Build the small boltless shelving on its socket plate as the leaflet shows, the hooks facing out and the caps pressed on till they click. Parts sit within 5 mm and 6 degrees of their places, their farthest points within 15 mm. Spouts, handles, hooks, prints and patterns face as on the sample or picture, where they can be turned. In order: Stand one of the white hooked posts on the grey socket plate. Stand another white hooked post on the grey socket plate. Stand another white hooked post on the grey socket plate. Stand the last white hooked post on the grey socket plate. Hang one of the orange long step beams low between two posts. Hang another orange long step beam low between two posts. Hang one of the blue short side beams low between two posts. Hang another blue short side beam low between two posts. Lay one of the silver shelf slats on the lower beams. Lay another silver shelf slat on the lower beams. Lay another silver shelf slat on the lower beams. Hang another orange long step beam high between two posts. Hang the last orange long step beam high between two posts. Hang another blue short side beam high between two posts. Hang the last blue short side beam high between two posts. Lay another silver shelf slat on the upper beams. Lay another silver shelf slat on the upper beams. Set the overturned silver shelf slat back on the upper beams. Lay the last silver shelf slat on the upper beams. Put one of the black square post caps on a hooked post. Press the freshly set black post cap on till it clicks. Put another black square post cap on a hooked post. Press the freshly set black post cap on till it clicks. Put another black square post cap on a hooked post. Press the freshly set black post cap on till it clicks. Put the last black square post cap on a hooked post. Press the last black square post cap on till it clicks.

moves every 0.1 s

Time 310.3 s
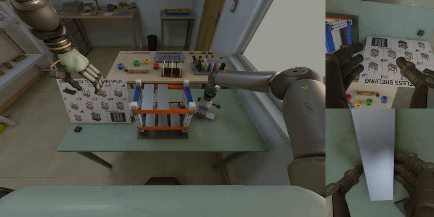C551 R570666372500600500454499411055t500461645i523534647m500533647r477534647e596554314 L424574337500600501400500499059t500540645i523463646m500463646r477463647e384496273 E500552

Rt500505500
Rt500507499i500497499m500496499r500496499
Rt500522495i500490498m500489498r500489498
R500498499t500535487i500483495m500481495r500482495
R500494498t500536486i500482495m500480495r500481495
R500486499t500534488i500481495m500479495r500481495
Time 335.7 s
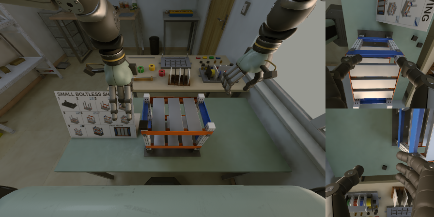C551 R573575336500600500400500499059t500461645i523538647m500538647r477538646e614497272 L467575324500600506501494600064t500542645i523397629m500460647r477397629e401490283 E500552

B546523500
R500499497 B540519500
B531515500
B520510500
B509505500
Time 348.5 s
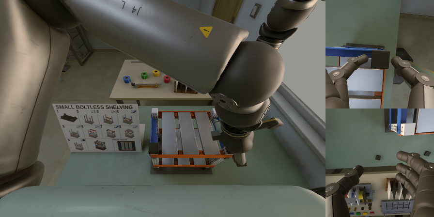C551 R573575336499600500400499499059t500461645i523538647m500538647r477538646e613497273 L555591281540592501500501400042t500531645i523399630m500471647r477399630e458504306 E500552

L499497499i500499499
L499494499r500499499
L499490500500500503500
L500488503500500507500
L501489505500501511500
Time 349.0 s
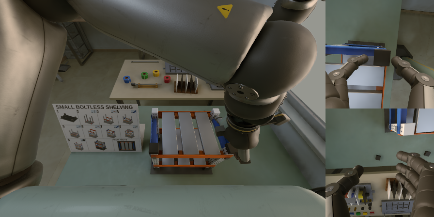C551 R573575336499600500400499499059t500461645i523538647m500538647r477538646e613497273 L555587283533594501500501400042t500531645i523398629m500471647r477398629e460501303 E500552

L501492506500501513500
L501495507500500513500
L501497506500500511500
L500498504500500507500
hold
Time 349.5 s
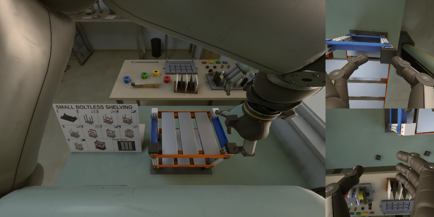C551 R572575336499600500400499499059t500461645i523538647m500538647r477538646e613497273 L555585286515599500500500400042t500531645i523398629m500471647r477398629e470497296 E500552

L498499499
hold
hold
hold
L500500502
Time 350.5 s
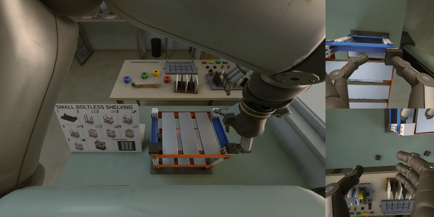C551 R573575336499600500400499499059t500461645i523538647m500538647r477538646e613497273 L556587289515599499499499400042t500530645i523398629m500471647r477398629e471498297 E500552

L499515499
L500516500
L500517501
hold
L499516501t500502503
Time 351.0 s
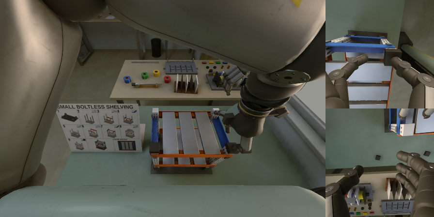C551 R573575336499600500400499499059t500461645i523538647m500538647r477538646e614497274 L557588289516599496499496400040t500529643i523398629m500471647r477398629e471499298 E500552

L499516501
hold
Lt500502504
L499514500t500505504m500498500
L499501499503500501500t500510504m500494500
L499488498501500500500t500515503m500491500
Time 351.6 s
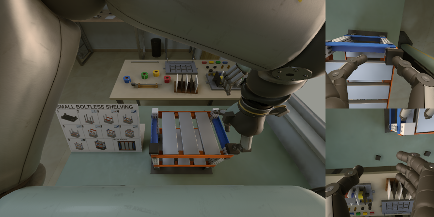C551 R573575336499600500400499499059t500461645i523538647m500538647r477538646e613497273 L556586288515599495499496400048t500534646i523398629m500468647r477398629e471499298 E500552

L497483498501499499500t500517501m500490500
L491483500501497499500t500508499
L480491504501493500500t500501498
L470498510501489501500
L465502514500487501500
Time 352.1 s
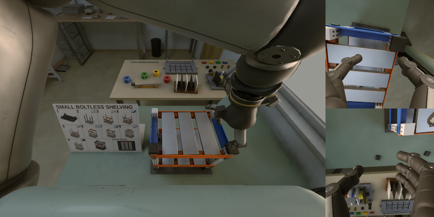C551 R572574336499600500400499499059t500461645i523538647m500538647r477538646e613497273 L547582292515599498512496401065t500543645i523398629m500460647r477398629e462496299 E500552

L464503516500486500500
L470503520500485501500
L477504525500484502500
L479507535500480502500
L477509546500476502500
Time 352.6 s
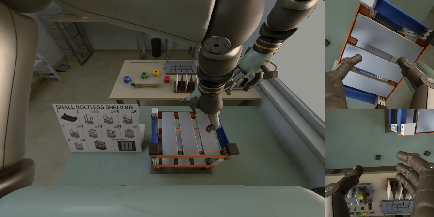C551 R573575336499600500400499499059t500461645i523538647m500538647r477538646e613497273 L532585307513599503543497410065t500542645i523398629m500460647r477398629e449498304 E500552

L474510554499473502500
L472510556499471502500
L475510550500474502500
L479510541500478502500
L482515531500484501500
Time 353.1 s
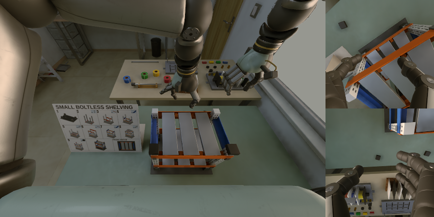C551 R573575335499600500400499499059t500461645i523538647m500538647r477538646e614497273 L520590334508600505580497440065t500542645i523398629m500460647r477398629e444504308 E500552

L483522524500489501500
L481533523500492501500
L478543524499493502500
L475550525498492502500
L475553526499492501500e497529513
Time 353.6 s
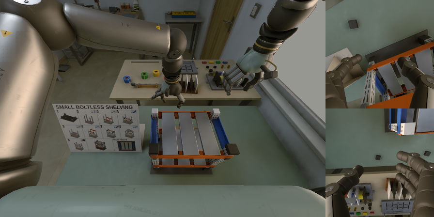C551 R573575335499600500400499499059t500461645i523538647m500538647r477538646e613497273 L509613348505600504588498453065t500542645i523398629m500460647r477398629e441516315 E500552

L474553526499492501500e498530512
L474552527499492502500e500535512
L474553527499492502500e502537511
L475552526499492501500
L478545523499493501500
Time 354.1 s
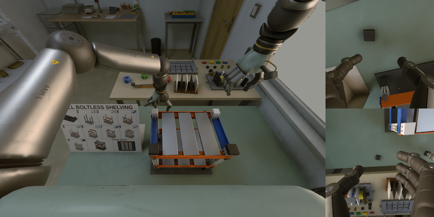C551 R573575335499600500400499499059t500461645i523538647m500538647r477538646e614497273 L496641363502600501594499467065t500542645i523398629m500460647r477398629e441535321 E500552

L482537519499494501500
L487527512500496501500
L492519506
L497514501501499500500
L499512499
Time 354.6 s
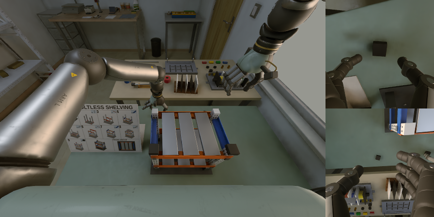C551 R573575335499600500400499499059t500461645i523538647m500538647r477538646e614497273 L491654368500600500596500472065t500542645i523398629m500460647r477398629e443545322 E500552

L499508499500500500500
hold
hold
L500499498
hold
hold
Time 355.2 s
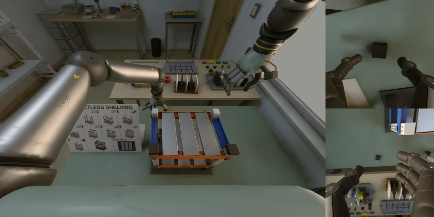C551 R573575335499600500400499499059t500461645i523538647m500538647r477538646e614497273 L491656368500600500596500472065t500542645i523398629m500460647r477398629e444547322 E500552

L499504500t500498500m500502500
L498508500500500499500t500495500m500505500
L499512500t500491500m500509500
L499514500t500489500m500511500
L499513499t500488500m500512500
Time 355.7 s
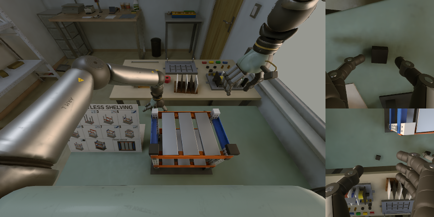C551 R573575335499600500400499499059t500461645i523538647m500538647r477538646e614497273 L491661369501600500596499472051t500536645i523398629m500467647r477398629e445551322 E500552

L499510498t500488500m500512500
L499506499t500488500m500511500
L499502499t500496499i500500501m500506498r500501501
Lt500499500i500499500m500502500r500499500
L499500499t500496499i500501501m500507498r500501501
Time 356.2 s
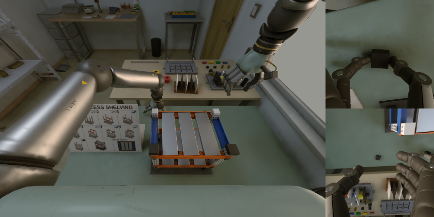C551 R573575335499600500400499499059t500461645i523538647m500538647r477538646e614497273 L491664369501600500596499472030t500526645i523397629m500478647r477397629e445553322 E500552

L499500499t500491497i500504503m500513496r500506505
Lt500488496i500506505m500518494r500507506
Li500506505m500517494r500507505
Li500506505r500504503e501505501
L499496499i500506505r500503502
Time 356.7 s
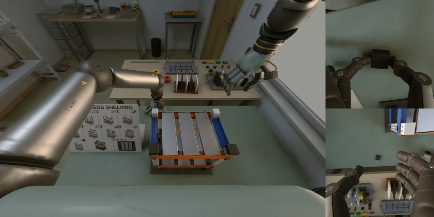C551 R573575335499600500400499499059t500461645i523538647m500538647r477538646e614497273 L491664369501600500596499472027t500524645i523404635m500479646r477409639e445553322 E500552

L499491499i500507505r500501501e498501500
L499482499i500507504
L499476498
L499477499i500505503
L499483499i500507504
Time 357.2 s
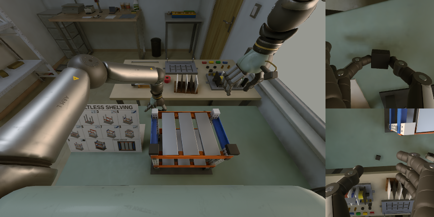C551 R573575335499600500400499499059t500461645i523538647m500538647r477538646e614497273 L491656369501600500596499472027t500524644i523413640m500479646r477411640e442549323 E500552

L499491499
L499496499
L499498499
Li500502501r500501500
hold
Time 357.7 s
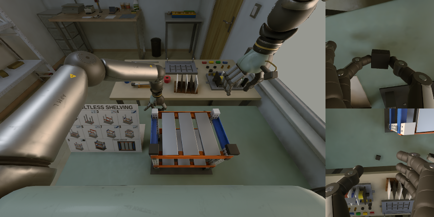C551 R573575335499600500400499499059t500461645i523538647m500538647r477538646e614497273 L491653369501600500596499472027t500524644i523419644m500479646r477411640e442547322 E500552

hold
L499494497i500501500r500504502
L499486494i500501500r500506503
L500474490
L500463485i500502500r500506503
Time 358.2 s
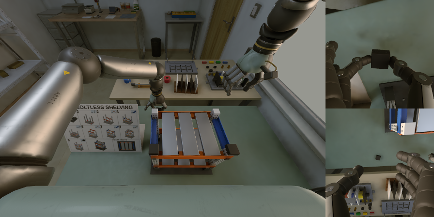C551 R573575335499600500400499499059t500461645i523538647m500538647r477538646e614497272 L491647367501600500596499472027t500524644i523421645m500479646r477417643e439543322 E500552

L499452481
L499445479499499501500r500505502
L500441478
L500442478e491462488
L499444478e494459485
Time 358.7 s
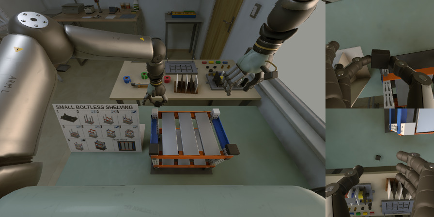C551 R573575335499600500400499499059t500461645i523538647m500538647r477538646e614497273 L491619356500600500596500473027t500524644i523423645m500479646r477423645e431523318 E500552

L500447479e497458482
L500456482e500464482
L499464484498499500500e500474486
L498471481498495500500e497481488
L499475478499493500500e496480486
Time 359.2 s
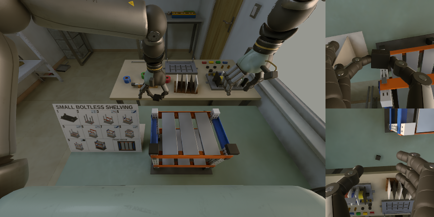C551 R573575335499600500400499499059t500461645i523538647m500538647r477538646e614497273 L491596346500600499597500476027t500524644i523423645m500479646r477423645e428505309 E500552

L498475473499491500500e494480485
L497474470499489501500
L498478472499490501500e493486488
L499484475499493500500e495485487
L499490474499494500500e494489489
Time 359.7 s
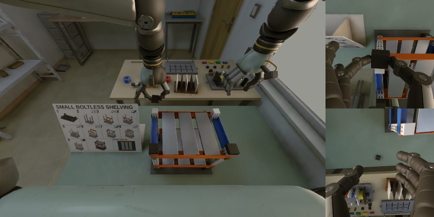C551 R573575335499600500400499499059t500461645i523538647m500538647r477538646e614497273 L491584332500600498600500493027t500524644i523423645m500479646r477423645e424496301 E500552

L498493472499495500500
L498496477499496500500
L498499485
L499505492499499500500
L500509497
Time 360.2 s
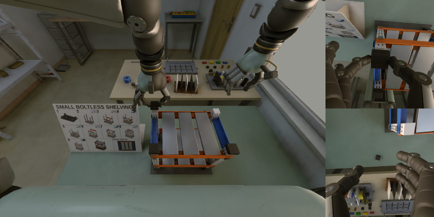C551 R573575336499600500400499499059t500461645i523538647m500538647r477538646e614497273 L490584322500600497600500499027t500524644i523423645m500479646r477423645e421495299 E500552

L499507499
L499503499
hold
hold
hold
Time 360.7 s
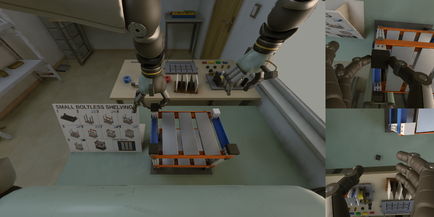C551 R573575335499600500400499499059t500461645i523538647m500538647r477538646e614497273 L490586322500600496600500499027t500524644i523423645m500479646r477423645e421496300 E500552

hold
L499501498502500500500
L498502497503500499500
L498502498
L498503498501500500500
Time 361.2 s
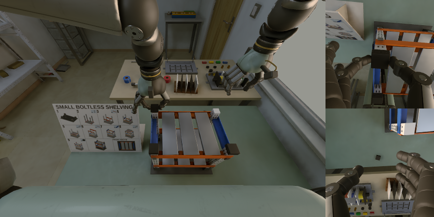C551 R573575335499600500400499499059t500461645i523538647m500538647r477538646e614497273 L490587321501600499600499499027t500524644i523423645m500479646r477423645e420496300 E500552

L499505499
L500505499
L499506499
L499506499
L499504499
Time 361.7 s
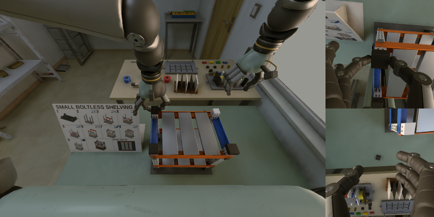C551 R573575335499600500400499499059t500461645i523538647m500538647r477538646e614497273 L490590321500600499600500499027t500524644i523423645m500479646r477423645e420497301 E500552

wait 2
Lt500492498m500513496
Lt500497500m500504499
Lt500501500m500499500
hold
Lt500501500
Lt500501500m500499500
Lt500503500i500495498m500496500r500495498
Lt500506500i500490495m500493500r500489494
Li500482490m500495500r500483491
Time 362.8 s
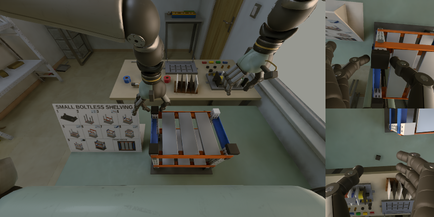C551 R573575335499600500400499499059t500461645i523538647m500538647r477538646e614497273 L490590321500600499600500499038t500529645i523417642m500473647r477417642e420497301 E500552

Lt500503500r500484490
Li500489493r500486490
Li500492494r500494495
Li500493495r500496497
L499496498i500494495
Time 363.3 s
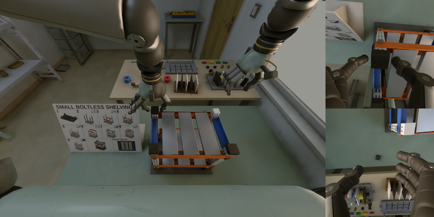C551 R573575335499600500400499499059t500461645i523538647m500538647r477538646e614497273 L490590321500600499600500499042t500531645i523399631m500471647r477403634e420497301 E500552

L498492498r500496497
L494488499r500496496
L490487499r500496496
L486491498501500499500i500498498
L483497498r500498498
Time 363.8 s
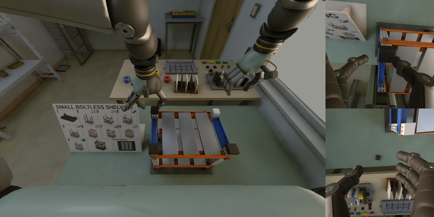C551 R573575335499600500400499499059t500461645i523538647m500538647r477538646e614497273 L486585321501600500600499499042t500531645i523402633m500471647r477402633e416496298 E500552

L486502499i500498498
L492506499
L497510499r500498498
L499512499i500498498
L498515498t500500501
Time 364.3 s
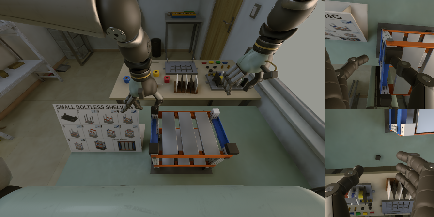C551 R573575336499600500400499499059t500461645i523538647m500538647r477538646e613497274 L484587322503600501600497499040t500529643i523404635m500471647r477404635e412497299 E500552

L497516499i500497497
Lt500502502
L496516499t500503503i500495496
L496516499t500504503
hold
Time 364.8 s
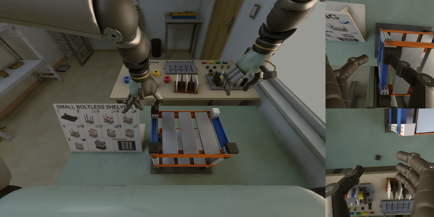C551 R573575336499600500400499499059t500461645i523538647m500538647r477538646e613497274 L484588322505600501600495499039t500528643i523402633m500471647r477405635e410499299 E500552

Lt500505504i500496496
Li500496496
Lt500506505
Rt500494502i500509501m500505501r500509501 Lt500507505
Rt500482504i500526501m500517503r500527501
Rt500473503i500544496m500529502r500544496 Lt500507504
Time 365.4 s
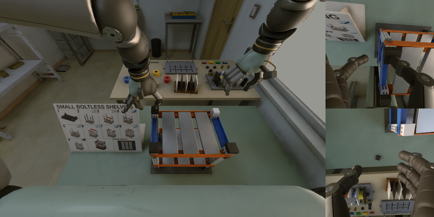C551 R573575336499600500400499499069t500456646i523546648m500543648r477547648e613497274 L484587322506600501600494499039t500528644i523401633m500471647r477405635e410499299 E500552

Rt500471500i500548487m500530499r500548487 Lt500508504
Rt500479498i500536485m500521497r500536485
Rt500486496i500524485r500521488
Rr500513490 Lt500508504
Rt500496498r500508494 Lt500509503
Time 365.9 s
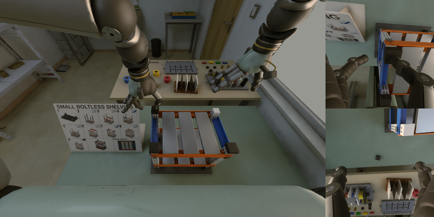C551 R573575336499600500400499499126t500427646i523599632m500573647r477598633e614497274 L484587322506600501600494499040t500529645i523401633m500471647r477405635e410499299 E500552

R500501501t500500499i500503497m500499500 L497515498500500505500
R500506503500498500500t500504500m500495500 L499503498500500503500e509495500
R501513507500495500500t500508500m500492500 L500490499499500501500e505491495
R502524512500491500500t500510500m500490500 L500483499
R503535516500486500500t500511500i500501500m500489500 L496483498t500498499
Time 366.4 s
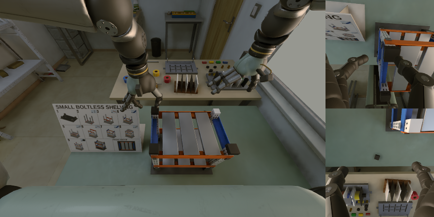C551 R573581339499600500400499491114t500433645i523602629m500565647r477603629e614499276 L483583321506600500600494499047t500537648i523401633m500471647r477405635e409496295 E500552

R503546521500481500500t500509500m500489500 L485489501t500495498
R503553525501479500500t500507500m500489500 L471493505t500494497
R502556527501477500500t500505499m500489499e494528531 L456495510500500501500
R502557527501474500500t500506499m500489499e497538533 L445494512500500502500e473495475
R503557525501472500500t500507500m500489500e498545532 L440493512e473494471
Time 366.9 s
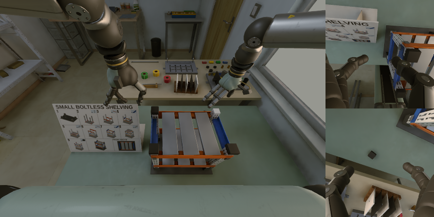C551 R575610353500600499413499452087t500443645i523603629m500549646r477603629e611513292 L465579325504600500600496499042t500531645i523401633m500471647r477405635e398495287 E500552

R504557523501471500500t500508500m500495500e496546529 L440492512e473500476
R504558524501470500500t500509500m500495500e492546527 L440493512500500502500e476505481
R503556525501471500500t500509500m500497500e488545525 L441494513e481506484
R502552523501473500500t500505500m500499500e485541522 L447494512500500502500
R502547520501476500500t500501500i500499501m500493500r500499501e485537518 L454495509
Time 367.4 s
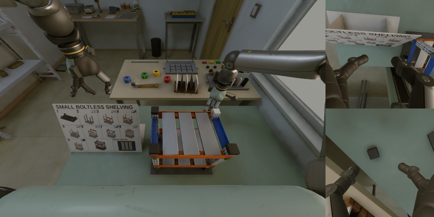C551 R578641366500600499450499413070t500454645i523603629m500541646r477603629e607537306 L434575333503600500600497499041t500530645i523401633m500471647r477405635e385497275 E500552

R502536514501483500500t500498500i500499500m500499500r500499500e487528513 L468496506
R501527508501489500500t500501500e490521509 L481497503
R501520503501494500500t500504500i500501499r500500499e492515506 L492498500500500502500
R501515500e495510504
R500508499t500500499m500499500
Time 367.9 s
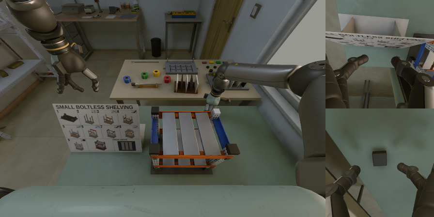C551 R578656371500600500468500405067t500455645i523600632m500540646r477602629e602547310 L424574335501600500600499499041t500530645i523401633m500471647r477405635e383497273 E500552

R500503499t500504500i500502498m500493500r500500501
Rt500501500i500502498m500501500r500501500
Rt500502500i500503498m500502500
hold
Ri500502498
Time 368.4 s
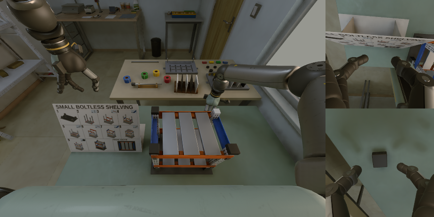C551 R578657371500600500468500405065t500457645i523602630m500540646r477603629e602548310 L424574335501600500600499499041t500530645i523401633m500471647r477405635e383497273 E500552

hold
hold
R500503499t500503500m500496500
R501507499500501501500t500507500m500493500
R501512499t500510500m500490500
R501514499t500512500m500488500
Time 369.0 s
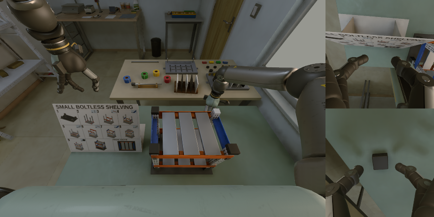C551 R579660371500600500467500406055t500462645i523602629m500535647r477603629e602550310 L424574335501600500600499499041t500530645i523401633m500471647r477405635e383497273 E500552

R500513498t500512500m500488500
R500510499t500512500m500488500
R499506499t500506500m500499500
R499502499t500505499i500499501m500494499r500498502
R500500499t500508498i500494505m500488497r500495504
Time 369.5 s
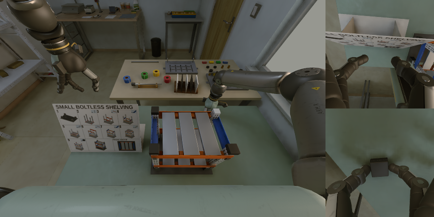C551 R578665371500600500467500406031t500474645i523602629m500524647r477603629e601553311 L424574335501600500600499499041t500530645i523401633m500471647r477405635e383497273 E500552

Rt500511496m500482494r500494505
Ri500494505r500494505
Rt500511497i500494505r500494505
Ri500494505r500494505
Ri500493505r500493505
